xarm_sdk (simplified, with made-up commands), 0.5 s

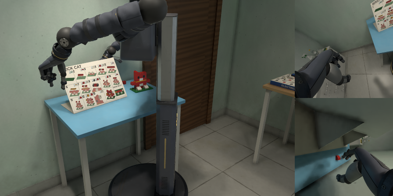R 451 -435 120, 52 -2 -85, 5 100 0, 62, tips 15 10 124, 24 85 125, 6 88 125, -10 40 66, -21 39 60. L 291 449 374, 0 0 -100, -94 34 0, 31, tips 15 -15 124, 15 -78 125, 6 -43 74, -10 -40 66, -21 -40 59. Base. Camera -213 1351 722, 14 -91 -39, -99 -15 -1
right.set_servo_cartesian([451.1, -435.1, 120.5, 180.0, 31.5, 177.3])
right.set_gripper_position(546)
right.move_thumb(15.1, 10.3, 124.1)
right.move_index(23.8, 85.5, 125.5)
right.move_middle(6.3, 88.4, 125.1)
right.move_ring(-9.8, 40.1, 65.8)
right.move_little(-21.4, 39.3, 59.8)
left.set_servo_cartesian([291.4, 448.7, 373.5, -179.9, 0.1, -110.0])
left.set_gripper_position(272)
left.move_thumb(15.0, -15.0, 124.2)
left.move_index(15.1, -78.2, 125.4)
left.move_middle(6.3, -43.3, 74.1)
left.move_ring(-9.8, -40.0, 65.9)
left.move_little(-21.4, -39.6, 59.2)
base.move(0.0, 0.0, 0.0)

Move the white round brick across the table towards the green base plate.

right.set_servo_cartesian([522.2, -396.9, 74.3, 179.8, 31.9, 167.3])
right.set_gripper_position(382)
right.move_thumb(15.1, 23.6, 123.1)
right.move_index(23.7, 75.9, 124.4)
right.move_middle(6.3, 77.1, 124.1)
right.move_ring(-9.8, 40.1, 63.9)
right.move_little(-21.4, 39.3, 57.8)
left.set_servo_cartesian([291.1, 448.8, 373.6, -179.9, 0.1, -110.0])
left.set_gripper_position(273)
left.move_thumb(15.0, -15.1, 124.2)
left.move_index(15.2, -77.7, 125.4)
left.move_middle(6.3, -43.3, 74.2)
left.move_ring(-9.9, -39.9, 65.5)
left.move_little(-21.2, -39.6, 59.3)
